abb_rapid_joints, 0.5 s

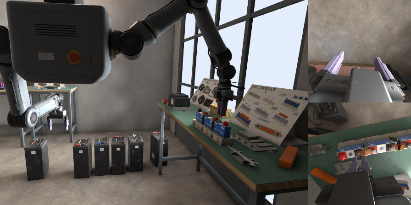R joints -9 134 -75 105 -2 28 1, 124 -704 958, 0 0 -100, 99 14 0, 14. L joints 4 1 0 96 5 -100 -5, 454 259 751, 0 0 -100, 0 -100 0, 94. Torso joints 420. Base. Camera -770 -295 1175, 98 -7 -19, -6 -100 3
T_ROB_R: MoveAbsJ [-9.4,133.8,-75.0,105.1,-1.7,28.1,1.4], vmax, fine, tool0;
T_ROB_R: g_MoveTo 13.6;
T_ROB_L: MoveAbsJ [3.8,0.8,0.2,96.5,4.5,-100.3,-4.7], vmax, fine, tool0;
T_ROB_L: g_MoveTo 94.0;
Set_torso [419.7];
Set_base [0.0,0.0,0.0];

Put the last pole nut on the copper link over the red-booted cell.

T_ROB_R: MoveAbsJ [-11.1,131.5,-74.6,104.5,-0.6,25.8,1.8], vmax, fine, tool0;
T_ROB_R: g_MoveTo 0.4;
Set_base [0.0,-0.1,0.0];
